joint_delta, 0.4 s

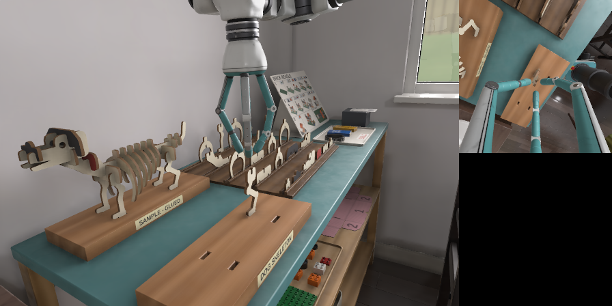R joints 82 44 -88 104 -96 88 89, 468 -130 171, -1 0 -100, -86 50 1, 25, tips 0 -18 199, 16 10 200, -17 11 200. Torso joints 456. Base. Camera 471 460 342, 6 -95 -29, -100 -4 -5

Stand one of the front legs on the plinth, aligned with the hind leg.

R518623495474524494352499i500500500m501498500 T497 B500500500
